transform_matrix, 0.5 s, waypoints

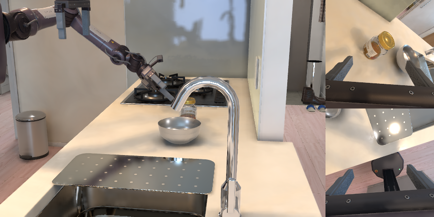R 436 87 387, 0 0 -100, 0 -100 0, 110. L 529 564 112, 82 -30 -48, 6 -80 60, 110. Camera 1168 -953 495, -38 88 -26, 92 40 -1
right matrix: 1.000 0.000 -0.001 0.436 0.000 -1.000 -0.002 0.087 -0.001 0.002 -1.000 0.387; gripper: 0.110
left matrix: 0.566 0.057 0.823 0.529 0.519 -0.799 -0.302 0.564 0.641 0.598 -0.482 0.112; gripper: 0.110

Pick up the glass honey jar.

right matrix: 1.000 0.000 0.000 0.436 0.000 -1.000 -0.001 0.087 0.000 0.001 -1.000 0.387
left matrix: 0.328 -0.287 0.900 0.545 0.089 -0.939 -0.332 0.563 0.940 0.189 -0.282 0.086
